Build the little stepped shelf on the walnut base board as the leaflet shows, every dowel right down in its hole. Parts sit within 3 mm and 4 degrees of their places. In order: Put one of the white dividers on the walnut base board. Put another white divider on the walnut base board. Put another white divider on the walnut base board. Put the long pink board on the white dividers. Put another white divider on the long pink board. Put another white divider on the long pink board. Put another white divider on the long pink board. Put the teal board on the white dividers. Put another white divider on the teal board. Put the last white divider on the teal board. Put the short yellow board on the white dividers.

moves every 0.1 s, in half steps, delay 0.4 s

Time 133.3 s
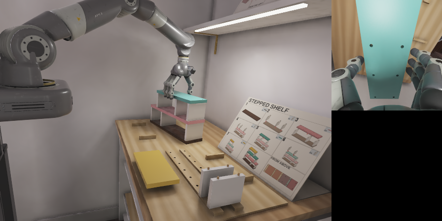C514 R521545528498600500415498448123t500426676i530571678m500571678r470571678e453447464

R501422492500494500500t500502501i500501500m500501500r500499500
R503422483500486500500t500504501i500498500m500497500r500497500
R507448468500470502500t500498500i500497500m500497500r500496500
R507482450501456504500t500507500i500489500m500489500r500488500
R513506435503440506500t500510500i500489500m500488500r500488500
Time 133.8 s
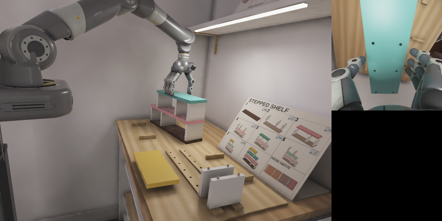C514 R521538528498600500415498448112t500432676i530567678m500567678r470566678e452445463

R515514422503428506500i500489500m500489500r500488500e522470443
R514518416503426506500t500507500i500488500m500488500r500488500
R514520416503424506500t500505500i500488500m500488500r500488500
R512520419503424506500t500506500i500488500m500488500r500488500
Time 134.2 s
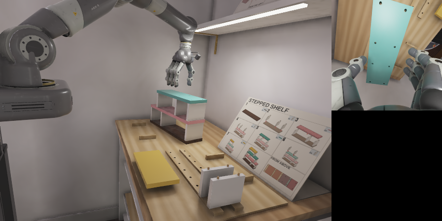C514 R522527521497600500428498431105t500434676i530563678m500562678r470560678e452439457

R514520418503424506500t500508500i500488500m500488500r500488500
R516520418501424506500t500511500i500488500m500488500r500488500
R514520418499424506500t500511500i500488500m500488500r500488500
R512520421499424506500t500512500i500487500m500487500r500488500
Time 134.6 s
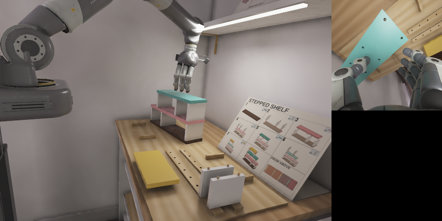C514 R525531504494600500477498403081t500444676i530548678m500547678r470545678e456432445

R512520419499424506500t500512500i500488500m500489500r500495500
R514518418497424505500t500513500i500494500m500494500r500495500
R514518418497424505500t500513500i500496500m500497500e511496461
R512520419495424505500t500505498i500497499m500497499e509494460
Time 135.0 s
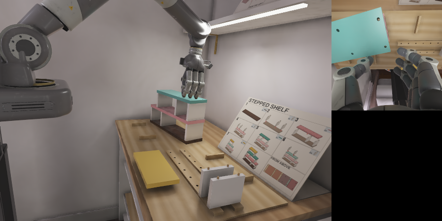C514 R528536486490599496534500406056t500454676i530534678m500533678r470531678e460430435

R512522417495424505500t500510496i500493498m500493498r500493498
R512520419494422503500t500504500i500499500m500499500r500499500
R512520419494424501500r500501500
R512518419494424501500t500501502i500503501m500503501
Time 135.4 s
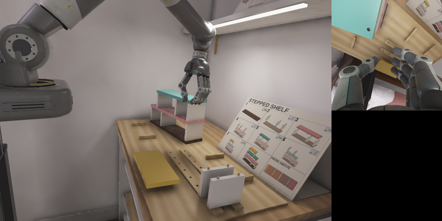C514 R531540468491599489581501441032t500468676i530524678m500523678r470523678e462429427

R512520419494424501500t500504499i500498500m500499500r500498500
R512520419494424499500t500502500i500501500m500501500r500501500
R510520419494424499500
R510518417493424497500
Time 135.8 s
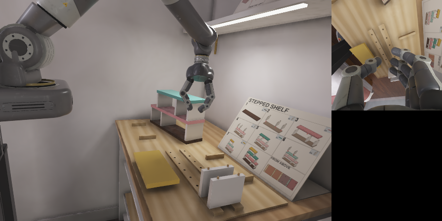C514 R534545449497598481600502496023t500474675i530520678m500520678r470520678e463426419

R512518417495424497500e484484444
R510520417495424497500e485486438
R511520415495424495500
R511520415495424495500
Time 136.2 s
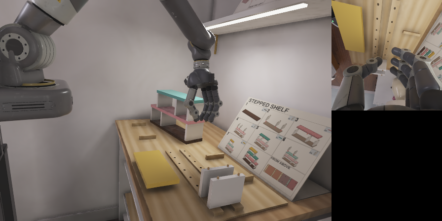C514 R537549431509597479586503552022t500476676i530521678m500521678r470521678e460423410

R512520417497426494500
R511518423497430494500
R509516427497436494500
R509518437497446496500
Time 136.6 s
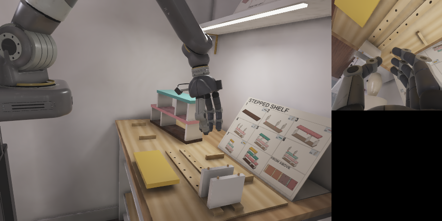C514 R539554413523596484542505590023t500476676i530522678m500522678r470522678e457419397

R507524448499454496500
R506532466499470496500
R503538485500486498500
R500528498
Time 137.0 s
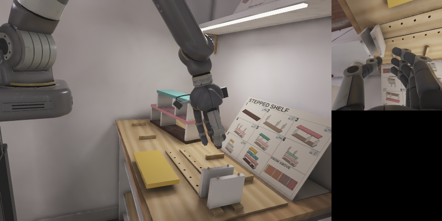C514 R542558396532595496490507599023t500476676i530522678m500522678r470522678e454420380

hold
hold
hold
R502520502
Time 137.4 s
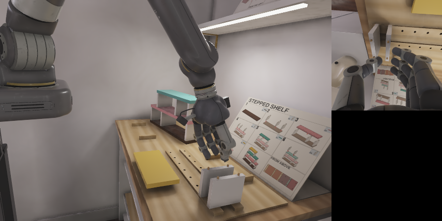C514 R543564388533594503467508594023t500476676i530522678m500522678r470522678e456426368

R502538500498500500500
R502548500
R500548500
R498540500
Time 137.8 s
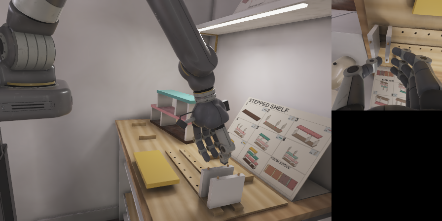C514 R543566388533594503467508594023t500476676i530522678m500522678r470522678e457426368

R498528500500500500500t500504500i500496500m500496500r500496500
R500514500507500503500t500505500i500495500m500495500
R499504496511500504500t500505500i500495500m500495500r500496500
R501500494513500504500t500505500i500495500m500495500r500496500
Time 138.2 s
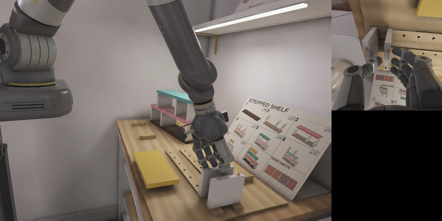C514 R543575388533594503467509594023t500476676i530522678m500522678r470522678e463431371

R502498500513500504500t500505500i500495500m500495500r500496500
Rt500499500i500498500m500499500r500496500
Rt500501499m500499499r500499500
Rt500512495i500494497m500493497r500495498
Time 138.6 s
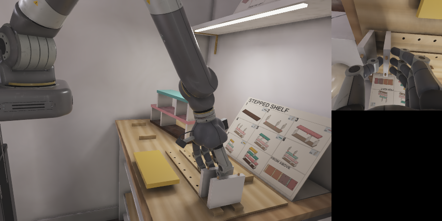C514 R543579388531595507467505594015t500480676i530518678m500518678r470519678e465435366

Rt500524489i500489495m500488495r500490496
Rt500530485i500484494m500484494r500486494
Ri500485494r500485494
R500494498
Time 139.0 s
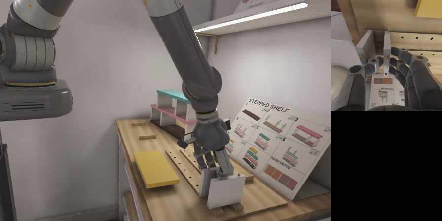C514 R543579388530595512467499594012t500480676i530515679m500516678r470516678e463438359

R500468498
R500438500
R499414506
R497404517e448460495
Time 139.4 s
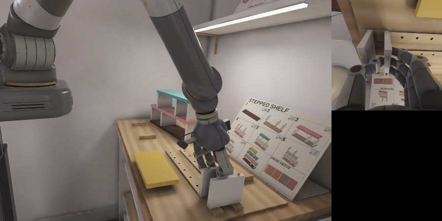C514 R543579388530595512467499594008t500484675i530514678m500515678r470516678e463438359

R493408540500498500500e457460508
R490422561e468462526
R486440584502496502500e483466540
R485456596502494502500e492472546
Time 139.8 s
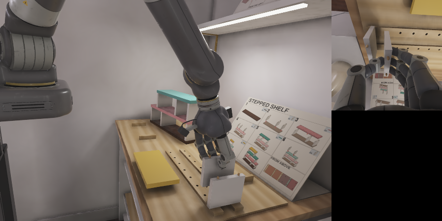C514 R543567388530595512467499594008t500484675i530514678m500515678r470516678e456432358

R485462596e496476547
R483462597500496502500
R483462597500494502500
R483462597
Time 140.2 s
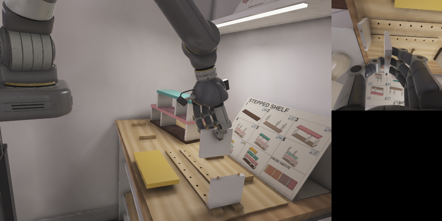C514 R541550401530595513465498594008t500484675i530514678m500515678r470516678e449423363

R485462596502496500500
R485462596502494500500
R483462597
R485462596500496500500
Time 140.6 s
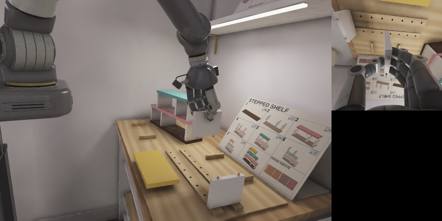C514 R538542422529595514462498592008t500484675i530514678m500515678r470516678e448418373

R483462597500494500500
R483462597
R482462595502496502500
R485462596502494502500e514506532
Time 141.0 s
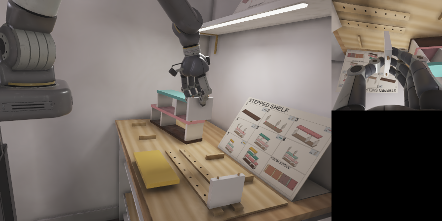C514 R534535440528595515459497591008t500484675i530514678m500515678r470516678e447415383

R485464596e516508534
R485462596502496500500
R483462597502496500500
R483462597500496500500
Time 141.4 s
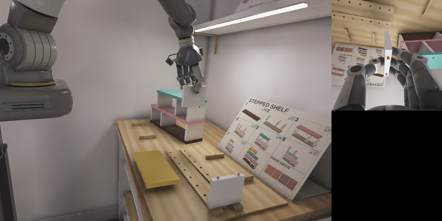C514 R530525465527595516456497590008t500484675i530514678m500515678r470516678e448414393

R483462597500496500500
R485462596502494500500
R484462594t500527486m500484493r500484493
R484462594502496500500
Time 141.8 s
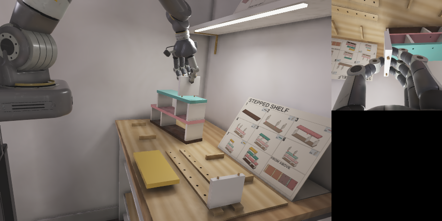C514 R527517486526595518453496588008t500484675i530514678m500515678r470516678e452416401

R483466597502496500500
R483472597502496498500e519530562
R483494588500496498500e521534559
R488520571500496500500e518534556
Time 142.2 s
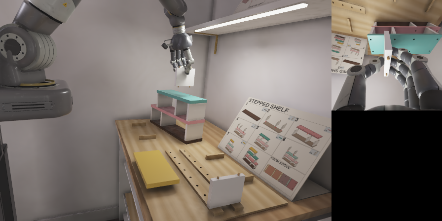C514 R523509507526595519451496587008t500484675i530514678m500515678r470515678e455419413

R495538541e514524532
R498540513
R500524498
hold
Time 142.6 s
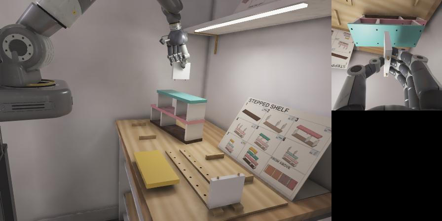C514 R520504528525595520448496585008t500484675i530514678m500515678r470515678e459426426

hold
hold
R493512505502500500500
R484528513
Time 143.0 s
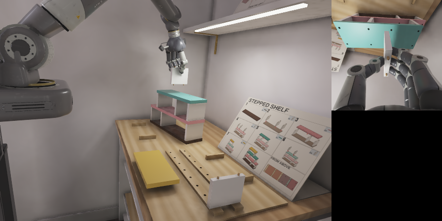C514 R519511533525595520447496585008t500484675i530514678m500515678r470515678e461429431

R483536517502498502500
R486532515
R493528505
R496526501
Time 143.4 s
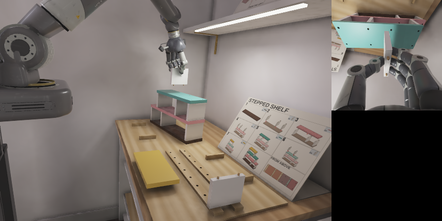C514 R518512534525595521447495585008t500484675i530514678m500515678r470515678e462429431

R498522500
R500516500
R500514500
R500512500
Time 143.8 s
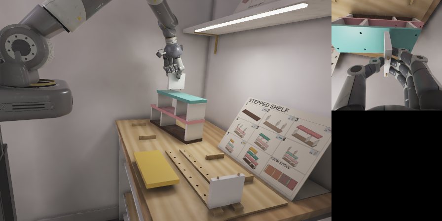C514 R515520537524595522447494584008t500484675i530514678m500515678r470515678e463431432

R500508500
hold
hold
hold
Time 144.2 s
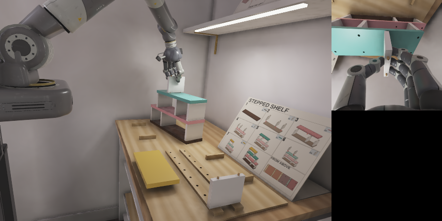C514 R515524537524595522447494584008t500484675i530514678m500515678r470515678e464432433

Rt500514494i500492497m500492497r500492497
R500500498t500499500i500499500m500499500r500499500
Rt500499500i500501500m500501500r500501500
R500498500t500498500i500503500m500503500r500503500
Rt500497500i500504500m500504500r500504500
Rt500495500i500506500m500505500r500505500
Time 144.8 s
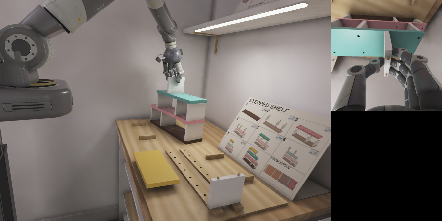C514 R515525537524594522447494584009t500484675i530515678m500515678r470516678e464433433

Rt500495500
Ri500503500r500502500
R500494500
R500470500
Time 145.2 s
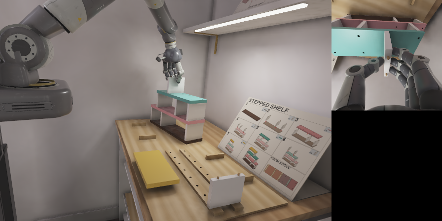C514 R515525537524595522447494584016t500480676i530518678m500519678r470519678e464433433

R500440498
R500414498
R502408489
R509436460e485474464
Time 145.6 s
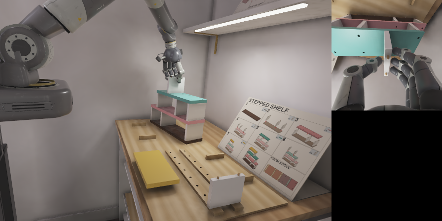C514 R515524537524595522447494584023t500476676i530522678m500522678r470522678e464432433

R515476424498502498500e490470443
R520510405498504498500
R520528405498504500500
R518538407496504501500
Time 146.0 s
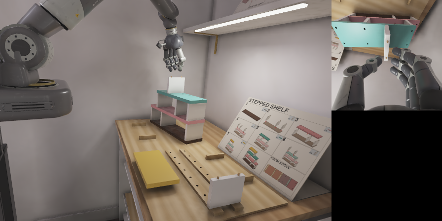C514 R515506535524594522446494584023t500476676i530522678m500522678r470522678e459428431

R520540407496504501500
R520538405498504500500
R518538405498504498500
R518538405496504499500
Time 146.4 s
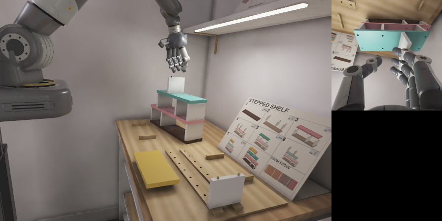C514 R520509515526594520449496586023t500476676i530522678m500522678r470522678e457421418

R518538407496504501500e492492457
R520538407496504501500e494496456
R522538405498504498500
R518538405498504498500
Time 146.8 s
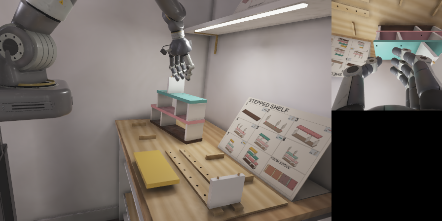C514 R524517494527595518451498587023t500476676i530522678m500522678r470522678e453417407

R518538405496504501500
R520538405496504501500
R520538407498506498500
R518538407498504498500
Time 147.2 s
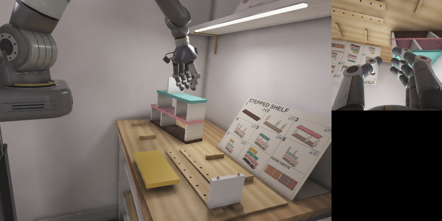C514 R528526473528595515454499589023t500476676i530522678m500522678r470522678e451416398

R518538405498504498500
R520538405498504498500
R520538407496504501500e508512462
R518538407496504501500e509514460
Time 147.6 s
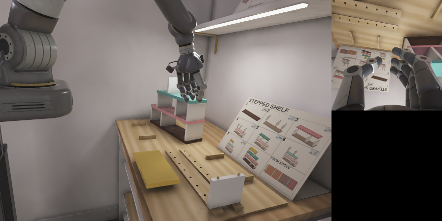C514 R532534453529595513457501590023t500476676i530522678m500522678r470522678e449415390

R518538407498504498500e508514462
R518538405498504498500
R520538405498504498500
R520538407498504498500
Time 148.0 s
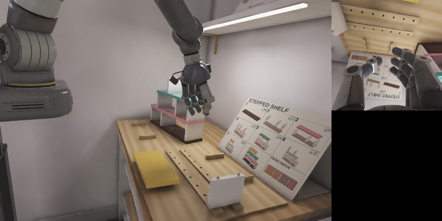C514 R536543432529595510459503591023t500476676i530522678m500522678r470522678e450417382

R520538405496504499500
R518538405496506499500
R518538407
R518536409498504498500
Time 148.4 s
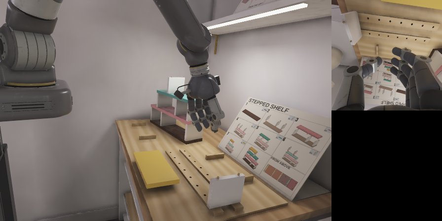C514 R540551411530595508462505592023t500476676i530522678m500522678r470522678e452421373

R516532416498504498500
R512526433498504498500
R509520450
R505510473
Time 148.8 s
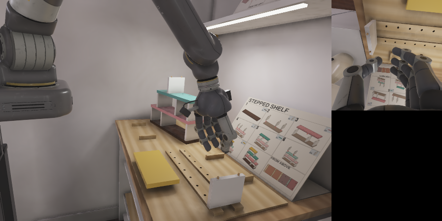C514 R544560390531595505465507593023t500476676i530522678m500522678r470522678e454426365

R503502491498500498500
hold
hold
R500520502
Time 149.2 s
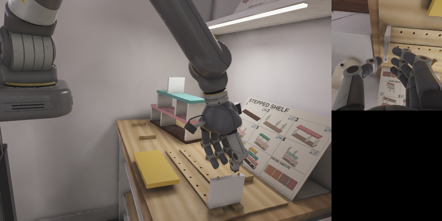C514 R547565377532595503467508594023t500476676i530522678m500522678r470522678e456431358

R501540504
R501550504e529526501
R502548502
R500540500
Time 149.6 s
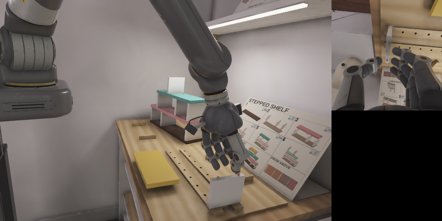C514 R547566376532595503467509594023t500476676i530522678m500522678r470522678e456431358

R500528498500500500500t500504500i500495500m500495500r500496500
R500516500507500503500i500494500r500495500
R500504498511500504500t500504500i500494500m500495500
R499498496513500504500t500504500i500494500m500494500r500495500
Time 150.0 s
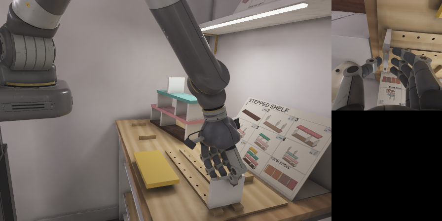C514 R548576377532595503467509594023t500476676i530522678m500522678r470522678e461436358

R502498498511500504500t500504500i500494500m500495500r500495500
R500498500507500503500t500499500i500494499m500494499r500495500
Rt500501500i500498499m500498499r500499500
R500500500t500512495i500494497m500494497r500495497
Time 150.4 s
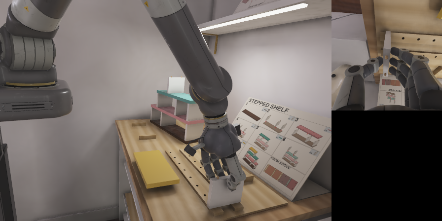C514 R547579377530595508466503594014t500479676i530516678m500517678r470517678e462441354

Rt500524489i500490495m500490495r500491495
R500496502t500531485i500486494m500485494r500486494
R501470504t500529485m500485494
R500444510t500528486i500485494
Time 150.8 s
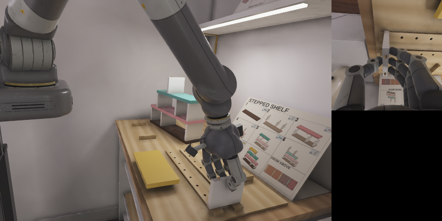C514 R547579377528595511467499594012t500479676i530513678m500513678r470514678e460444348

R497438541500498500500r500485494
R495446574502496500500
R498450592502494502500
R498450594500494502500
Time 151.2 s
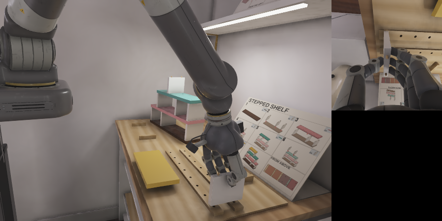C514 R548575377529595512466499594008t500482675i530513678m500513678r470514678e460442348

R496452590500496500500
R496452592500496500500
R498452592500494502500
R498452590500494502500
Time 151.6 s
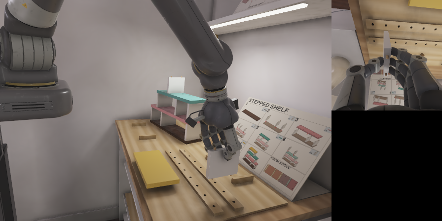C514 R547563393528595513464498593008t500482675i530513678m500513678r470514678e457435355

R498452590502494500500e500486533
R496450592502494500500e502488532
R496452590
R498452592500496500500
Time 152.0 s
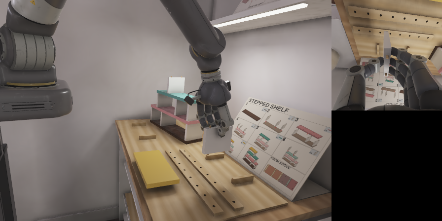C514 R546552413527595514460498592008t500482675i530513678m500513678r470514678e457428366

R498452592500494500500
R496452592502494502500
R496450590502494502500
R498450590502494500500
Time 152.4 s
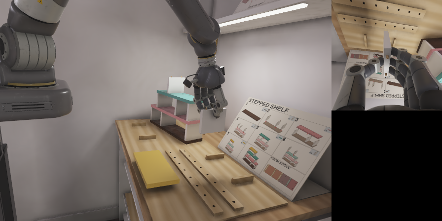C514 R546542433527595515457497590008t500482675i530513678m500513678r470514678e457425374

R498452590500494500500
R496452590500496500500
R498452590502496500500
R498452590502494500500e518510542
